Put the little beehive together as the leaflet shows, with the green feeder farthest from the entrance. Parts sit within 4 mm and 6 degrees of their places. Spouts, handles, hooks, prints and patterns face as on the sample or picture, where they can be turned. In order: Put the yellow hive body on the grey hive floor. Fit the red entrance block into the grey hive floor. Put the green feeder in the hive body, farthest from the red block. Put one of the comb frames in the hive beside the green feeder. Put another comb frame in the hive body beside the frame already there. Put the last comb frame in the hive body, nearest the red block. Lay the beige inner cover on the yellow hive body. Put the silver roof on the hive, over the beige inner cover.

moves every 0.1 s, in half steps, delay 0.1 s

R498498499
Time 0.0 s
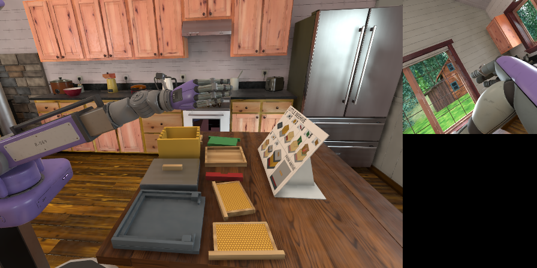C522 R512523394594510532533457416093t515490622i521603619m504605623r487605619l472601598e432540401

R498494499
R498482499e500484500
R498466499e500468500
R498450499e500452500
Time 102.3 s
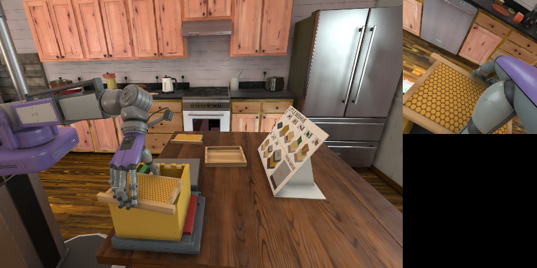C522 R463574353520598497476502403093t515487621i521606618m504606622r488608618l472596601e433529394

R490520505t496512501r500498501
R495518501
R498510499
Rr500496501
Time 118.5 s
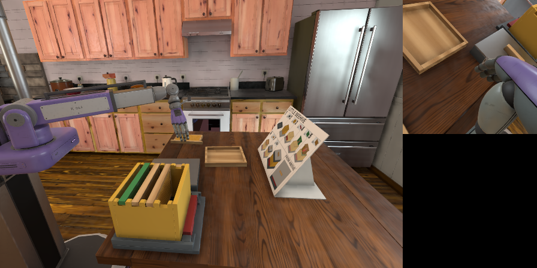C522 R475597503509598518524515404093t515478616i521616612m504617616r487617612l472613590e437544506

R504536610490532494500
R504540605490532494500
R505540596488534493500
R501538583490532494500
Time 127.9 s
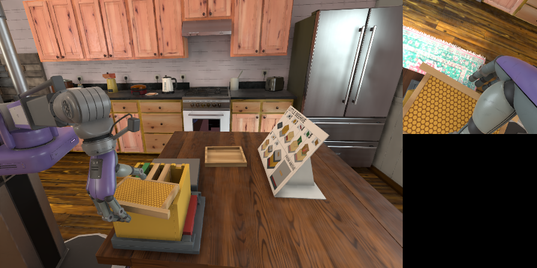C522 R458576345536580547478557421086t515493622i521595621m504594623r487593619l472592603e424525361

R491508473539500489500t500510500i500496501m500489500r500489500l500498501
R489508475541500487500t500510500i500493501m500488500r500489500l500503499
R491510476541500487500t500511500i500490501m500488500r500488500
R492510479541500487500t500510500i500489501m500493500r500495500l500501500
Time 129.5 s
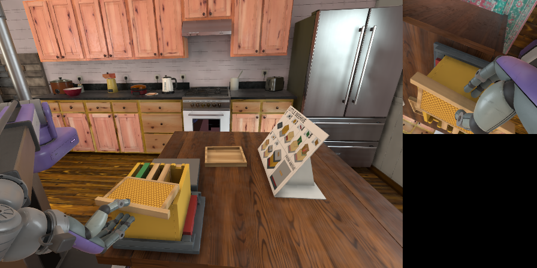C522 R456581338550502587500600498028t515526621i521569623m504569623r487571619l472586605e413552318

hold
Ri500502500l500491502
Rl500497500
R500498504
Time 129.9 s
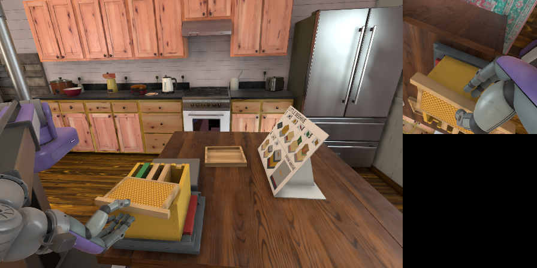C522 R456581338550502587500600498031t515525622i521570623m504570623r487571619l472574608e413552318

hold
hold
hold
R501500510502498501500
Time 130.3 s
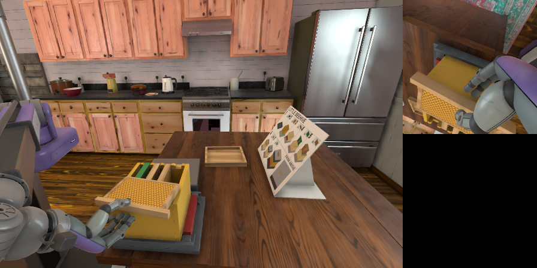C522 R456581339550502587500600498031t515524622i521571623m504570623r487571619l472573607e413552318

R503500518t500502500m500499500r500498500l500495500
R503500518t500505500i500497500m500496500r500495500l500492500
R502500513502500501500r500495500l500492500
Rt500505500i500497500m500496500r500495500l500494500
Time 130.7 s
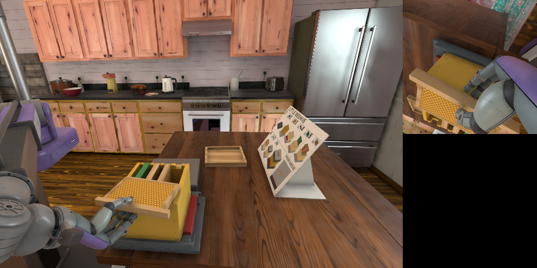C522 R457581341549502587499600498027t515527622i521569623m504568623r487568619l472568608e414552320

R500498504t500504500i500497500m500496500r500495500l500496500
Rt500504500i500497500m500496500r500495500l500496500
Rt500504500i500497500m500496500r500495500l500497500
Rt500502500i500496500m500496500r500495500l500501500
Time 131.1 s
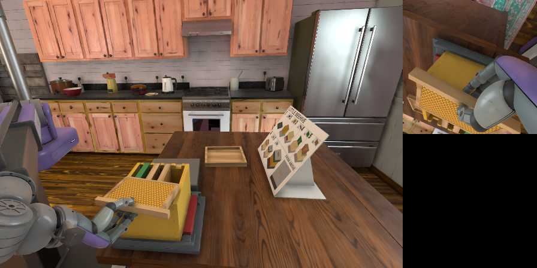C522 R457581342549501587499600499018t515531622i521566623m504564623r487563620l472563608e414552320

Rt499500500m500495500r500500499
Ri500496500m500501500r500501499
Ri500496499l500501500
Rt500501499i500495499m500501499l500501500
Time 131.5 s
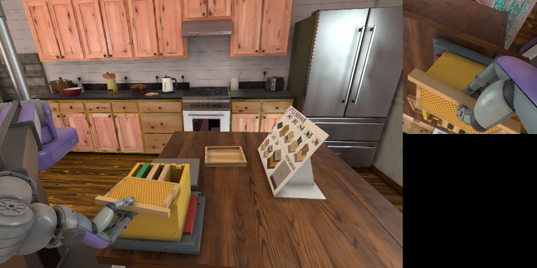C522 R457581342549501587499600499017t515530623i521562623m504562623r487563619l472564608e414552320

Rt501507498i500498500m500496499
Rt501514496i500495499m500494499
Rt502520493i500492498m500493498r500499500
Rt502519493i499490498
Ri499489497m501492497
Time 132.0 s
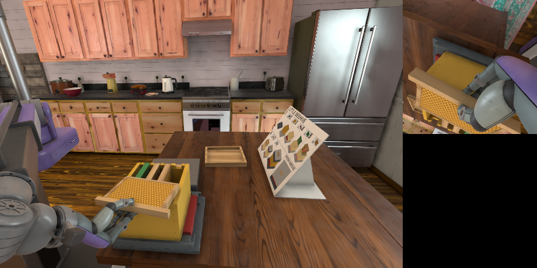C522 R457581342549501587499600499014t515533622i521561623m504562623r487563619l472565608e414552320

Rr500498499
hold
hold
R501480503496498495500
R504462505491494492500r501500500
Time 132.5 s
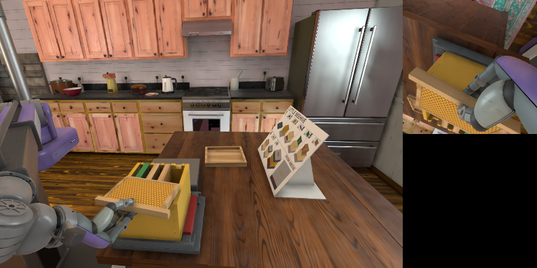C522 R457581342549501587499600499014t515533622i521561622m504561623r487562619l472565608e414552320

R507450511484488488500
R510446515478484482500
R512446519476480478500
R512446519476480478500
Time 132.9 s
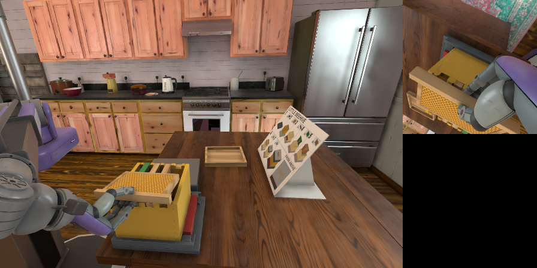C522 R458573344543507590508599489014t515533622i521561622m504561623r488562619l472565608e415543323

R514452520475480480500
R515454521473480479500
R515458521473478479500
R514458523476478478500
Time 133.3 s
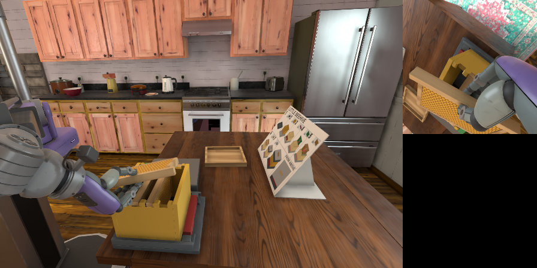C522 R461564347531518593525593473014t515533622i521561622m504561623r488562619l472565608e419532328

R514462523475478480500
R514464523475478480500
R514468523475478480500
R514468523475478480500
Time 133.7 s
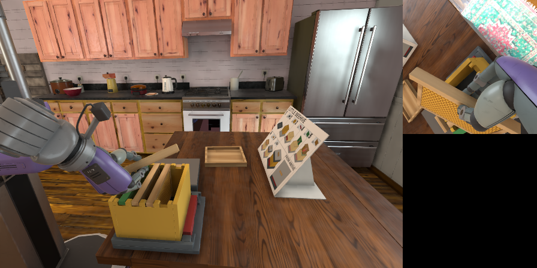C522 R464557352520532593542582463014t515533622i521561622m504561623r488562619l472565608e422524334

R514470523474478482500
R513472524474478482500
R513476524474478482500
R513480524474478482500
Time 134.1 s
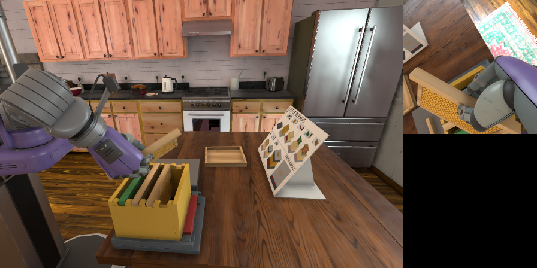C522 R466552356511547588559568456014t515533622i521561622m504561623r488562619l472565608e424516341

R514480523474478482500
R513482524474476482500
R513484524473476483500
R513488524473476483500
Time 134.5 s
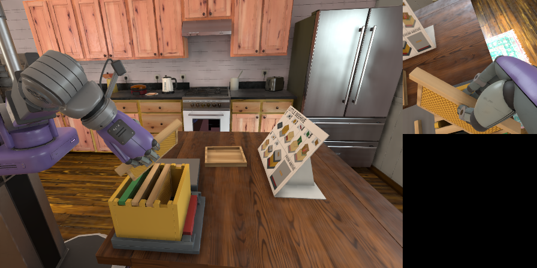C522 R469549360504562578574551456014t515533622i521561622m504561623r488562619l472565608e426512348

R512488523474478484500
R513492524474478484500
R512494526472476485500
R512496523472476485500t501517494m500492497
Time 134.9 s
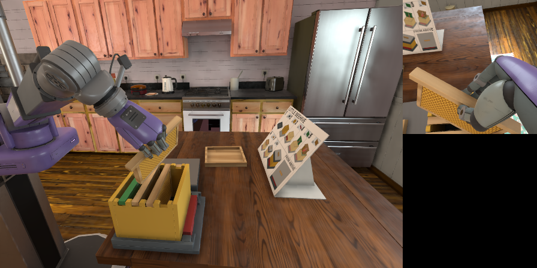C522 R472547364500575566585534461014t515533622i521561622m504561623r488562619l472565608e428508355

R511498525472476485500
R512502523472476485500
R511506525472476485500
R510508522473478486500
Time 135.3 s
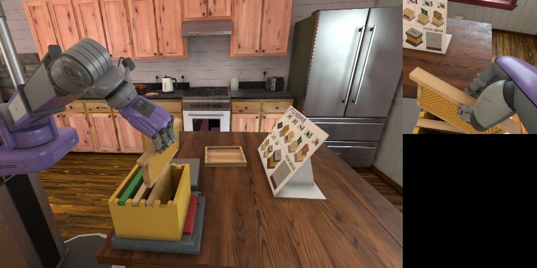C522 R475548368498588548594518471014t515532622i521561622m504561623r488562619l472565608e429508364

R508514521473478486500
R506520520475480487500
R504522516478482489500
R501520510484486492500
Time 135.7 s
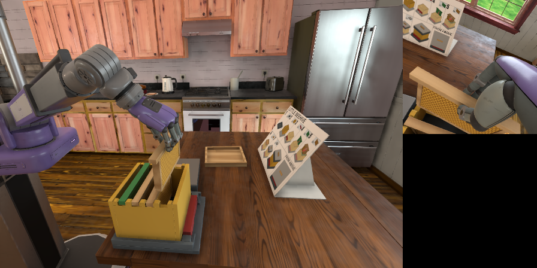C522 R477551372501595531599504484014t515532622i521561622m504561623r488562619l472565608e429510371

R500512504490492497500
hold
hold
hold
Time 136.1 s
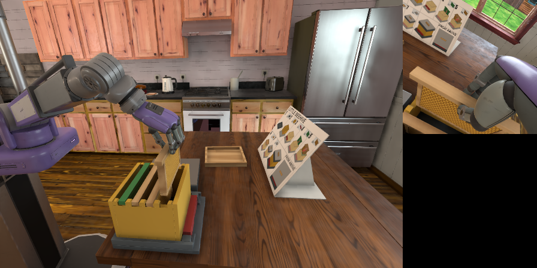C522 R477554373502597523600500491014t515532622i521561622m504561623r488562619l472565608e428513374

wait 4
R498516499498498499500
R497538498499498497500
R497564498500498493500
R496578500499498490500t500517494i500490498m500491496
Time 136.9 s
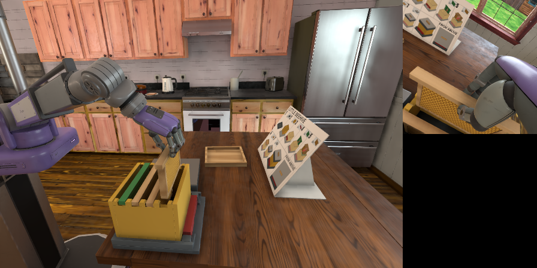C522 R477558373502597523600500492014t515532622i521561622m504561623r488562619l472565608e428516374

R497580501498500487500
R497576501498500487500
R497558501
R497542501499500495500
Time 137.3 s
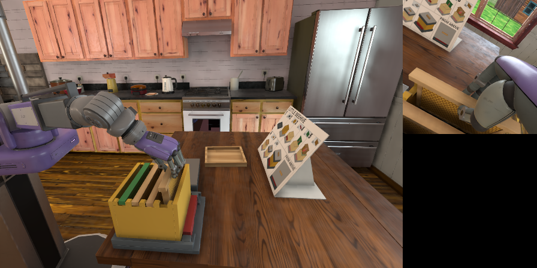C522 R477574373510597522599492492014t515532622i521560622m503561623r488562619l472565608e424532374

R497526501
R497518501
R497510501
hold
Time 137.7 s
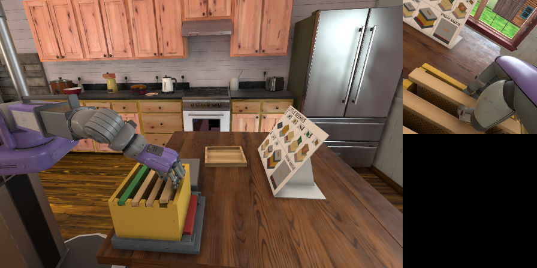C522 R477581372512597522599489493014t515532622i521560622m503561623r488562619l472565608e423539374

hold
hold
R500498500t500509497i500496499m501496498
R500500500t501500500i500501500m500499500
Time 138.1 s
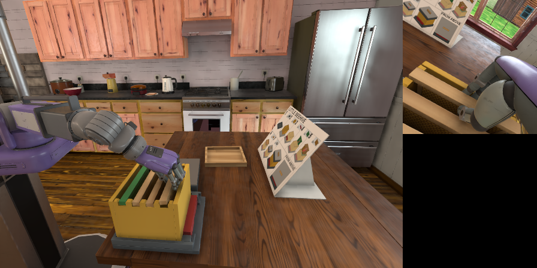C522 R477582372512597522599489492014t515532622i521560622m503560623r488562619l472565608e423539374

Rt500499500m500501500l500501500
Ri500501500r500502500
R496498502t500499500i500501500m500502500l500502500
R495494501i500501500r500503500l500502500
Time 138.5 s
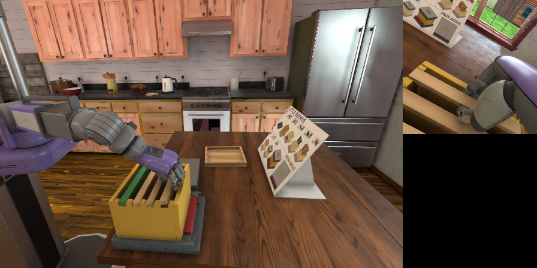C522 R477582372512597522599489493016t515530623i521562623m503561623r488562619l472565608e423539374

R495490501t500495500i500504500m500506500r500506500l500504500
R496484502t500497500i500502500m500503500r500502500l500501500
R498474511497500501500t500494500i500505500m500504500r500505501l500504500
R503464525496500500500t500496499m500503500r500504501
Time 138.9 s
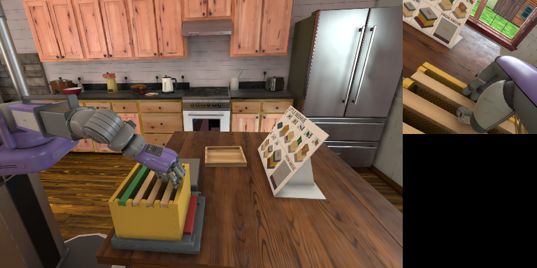C522 R477581373512597522599489492022t515528622i521565623m503566623r488567618l472568608e422538375

R511466558494500499500t500499499r500503501l500502500
R519478589491500499500t500501500i500501500
R524490611489502498500t500502500m501500500r499499500
R527498617489502498500
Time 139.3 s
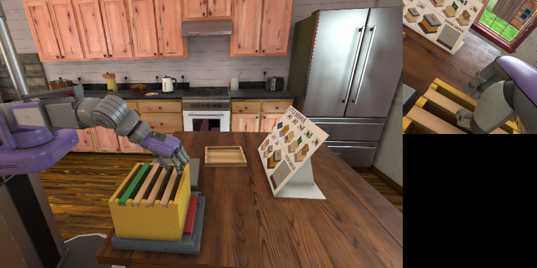C522 R479575383512598517599489493028t515525622i521568623m503568623r488570619l472571608e424533385

R527510617490500497500
R527518617490500497500
R527526617493500496500
R527530614493500496500
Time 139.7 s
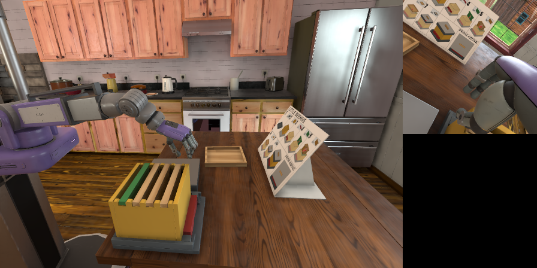C522 R485577406514599510599487493027t515527622i521568623m504568623r487569619l472571608e427535409

R526538612493500496500
R524540611493500496500
R524542611493498496500
R524544611493498496500
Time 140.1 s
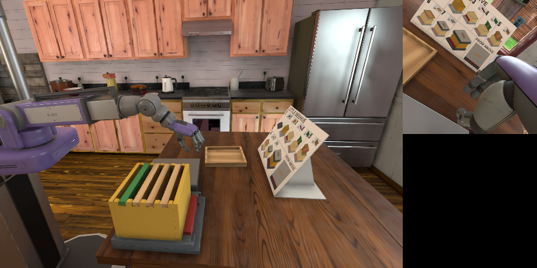C522 R491584429516599505598484493027t515527622i521568623m504568623r487569619l472571608e430541430

R525546609493498496500
R525548609491498495500
R525550606492498493500
R525552606492498493500
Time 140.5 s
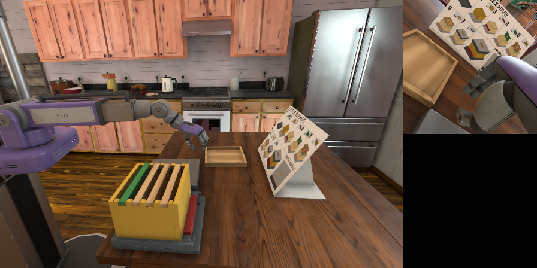C522 R496594451519598499598481496027t515527622i521568623m504568623r487569619l472571608e434550450

R522554600492498493500
R521554590492498493500
R516550570494498494500
R509544550493498496500
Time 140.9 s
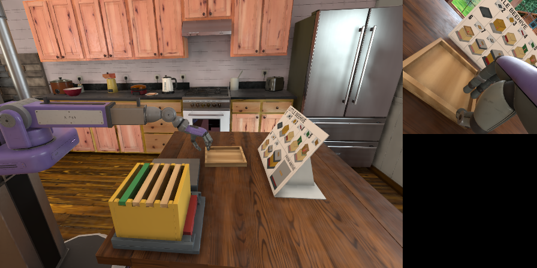C522 R501605472524597493597476498027t515527622i521568623m504568623r487569619l472571608e437561468

R503526525
hold
hold
hold
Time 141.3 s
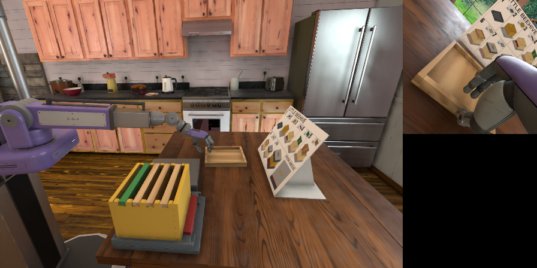C522 R503611479525596491597475500027t515527622i521568623m504568623r487569619l472571608e439567475

hold
hold
R499496495
hold
hold
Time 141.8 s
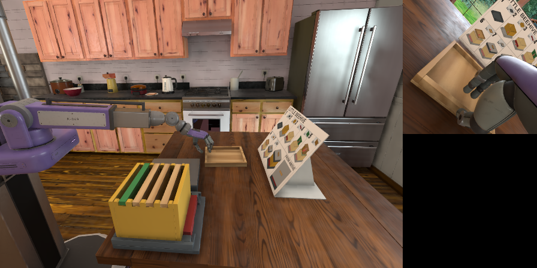C522 R503611479525596491597475500027t515527622i521568623m504568623r487569619l472571608e439567475

hold
R498518499
R498536499501502498500t500501500i500499500m500498500r500498500l500497500
R499538497t500505500i500496500m500495500r500495500l500494500
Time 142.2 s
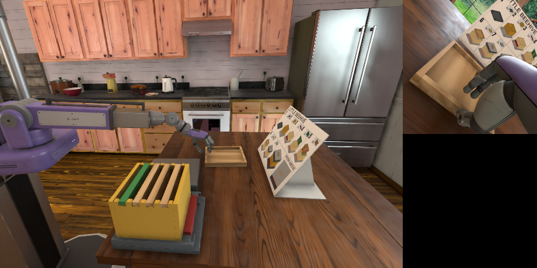C522 R503612478525596491597475500027t515527622i521568623m504568623r487569619l472571608e439567475

R499524497
R498512499i500496500m500495500r500495500l500494500
Rt500503500i500495499m500495500r500495500l500496500
Rt501503500i500495499m500495500r500495500l500496500
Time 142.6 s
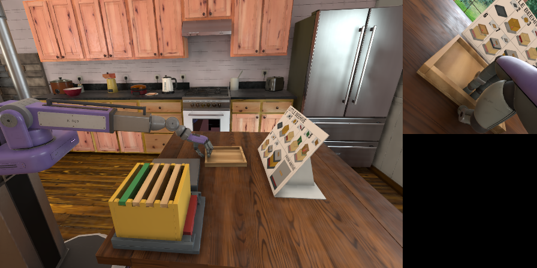C522 R503618478526596491596474499017t514532621i521564623m504563623r487564619l472565608e439572475

Rt501502501m500495500r500495500l500496500
Rt501502501i500499500m500495500r500495500l500496500
Rt501497501m500499500l500496500
Rr501500500l500496500
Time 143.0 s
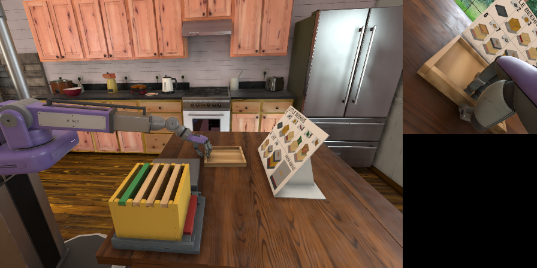C522 R503618478526596491597474499009t514535622i521560622m504558623r487559620l472560608e439572475

Ri500499500l500495499
hold
Ri500498500
Ri500496499
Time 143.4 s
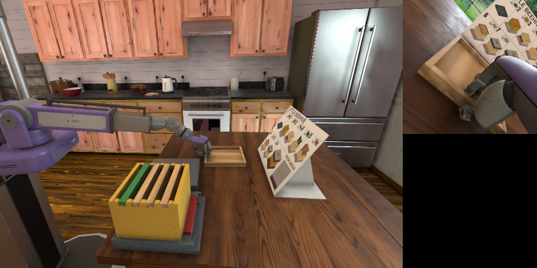C522 R503618478526596491597474499010t514534621i521559622m504558623r488559620l473554607e439572475

Ri500495499l500501500
Rt501505499i500497499m500497499r500498499
Rt502517494i499492498m500494498r500497499
Rt504526488i499487495m500492496r500496498
Rt504527487i499486495m500492496
Rt504527487i499485495m501491496r500496499l500499500
Rm501491496
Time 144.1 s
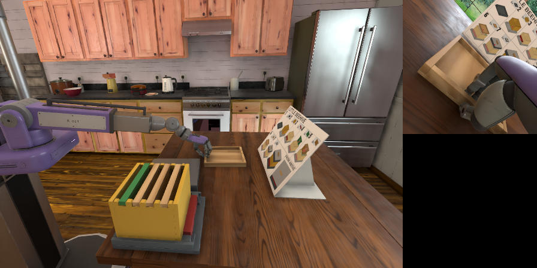C522 R503618478526596491597474499005t515537621i521557622m504557623r488558619l473555607e439573475

hold
hold
R499486497500500493500
R498472496499500486500
R497456498500500484500
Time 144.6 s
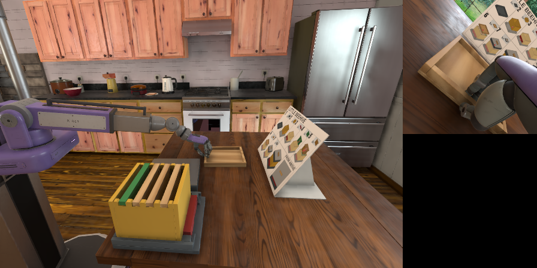C522 R503617478527596491596473499005t514537621i520557622m504557623r487558619l473554607e438572475

R494450499501500487500
R497464498501500491500
R498484499
hold
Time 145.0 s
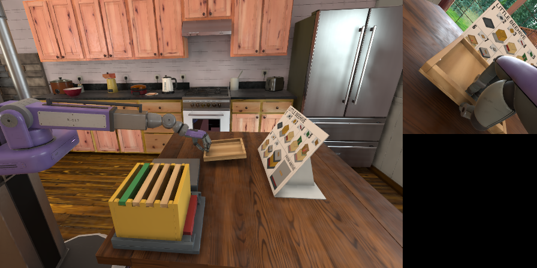C522 R503609478535593491594465499005t515537621i520557622m504556623r487557619l473554607e435569475

hold
hold
R494472482498508499500
R491444464496516500500
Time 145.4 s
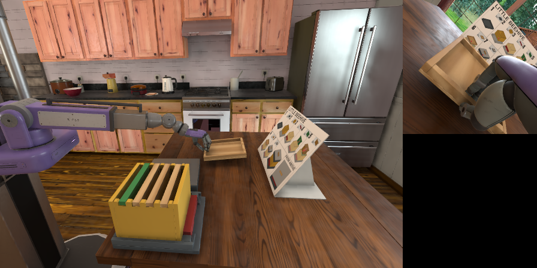C522 R503609478535593491594465499005t515537621i520557622m504556623r487557619l473554607e435569475

R484420446493526500500r501495498
R479414434493534503500
R473418425495540501500
R467426419496542502500
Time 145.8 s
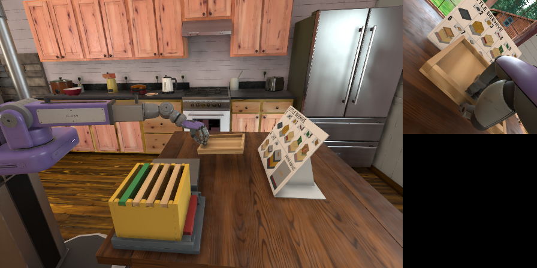C522 R500594467531593481592466482005t515537621i520557622m504556623r488556619l473554607e433557474

R464436420497542501500t503527487r500497499
R462442421497542501500
R462450421497544501500
R460456420497544501500
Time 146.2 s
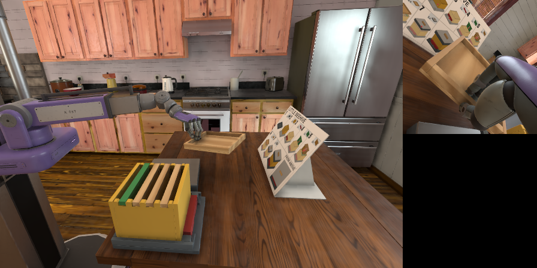C522 R493582451523593472584467457005t515537621i520557622m504556623r488557619l473554607e431546470

R461462418499542502500
R460464420500542500500
R461470418500544500500
R461476418498544499500
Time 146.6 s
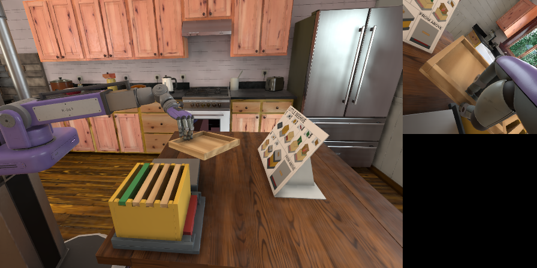C522 R484575435513594468568468434005t515537621i520557622m504556623r488557619l473554607e431539465

R463482419498542499500
R460486420500542500500
R462490421500542500500
R463494419500544500500
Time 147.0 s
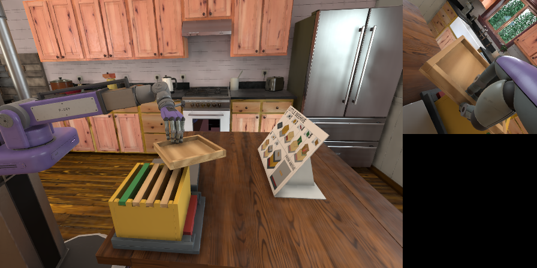C522 R476572418504594466545468417005t515537621i520557622m504556623r488557619l473554607e433536457

R467498424499542497500
R468500429499542497500
R472504438499542497500
R477508449499540497500
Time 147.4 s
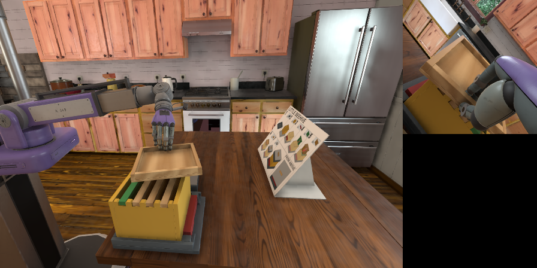C522 R470572404495594467519468407005t515537621i520557622m504556623r488557619l473554607e437536448

R483510462499532497500t502527487m500492497
R489508475499524497500
R494504487498514499500
hold
